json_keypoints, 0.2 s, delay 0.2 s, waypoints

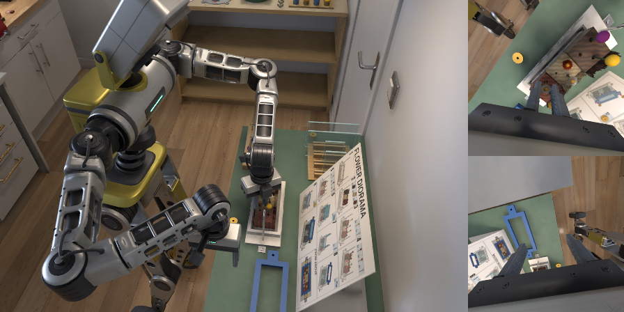R 378 -299 234, 0 -1 -100, -99 -14 0, 78. L 412 -6 98, 0 0 -100, 78 62 0, 20. Base. Camera 581 -750 1065, -23 67 -71, 96 30 -2
{"right": {"points": [378.4, -298.6, 353.5, 426.8, -292.5, 233.5, 330.0, -306.0, 233.6]}, "left": {"points": [411.8, -5.9, 217.8, 427.1, 6.8, 97.8, 395.9, -18.2, 97.9]}, "base": [0.0, 0.0, 0.000]}

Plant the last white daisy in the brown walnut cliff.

{"right": {"points": [379.0, -298.9, 353.4, 427.2, -292.2, 233.4, 330.5, -306.3, 233.5]}, "left": {"points": [411.3, -5.7, 217.1, 429.8, 9.0, 97.2, 392.9, -20.1, 97.1]}, "base": [-0.7, 0.0, 0.000]}
